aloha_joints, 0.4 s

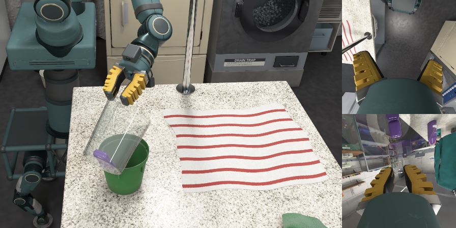R joints 0 29 -67 102 -76 45 126, 252 -733 304, -49 -78 -39, 85 -53 0, 18. L joints -46 14 -4 95 -14 85 45, 393 -18 460, 0 0 -100, 0 100 0, 87. Torso joints 179. Camera 239 -1486 848, 14 77 -62, 99 -13 6
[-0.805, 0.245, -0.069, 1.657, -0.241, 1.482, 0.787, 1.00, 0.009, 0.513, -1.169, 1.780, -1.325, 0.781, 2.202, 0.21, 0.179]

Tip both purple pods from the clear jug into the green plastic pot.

[-0.805, 0.245, -0.069, 1.658, -0.241, 1.482, 0.787, 1.00, 0.149, 0.413, -1.063, 1.670, -1.136, 0.737, 1.915, 0.09, 0.179]
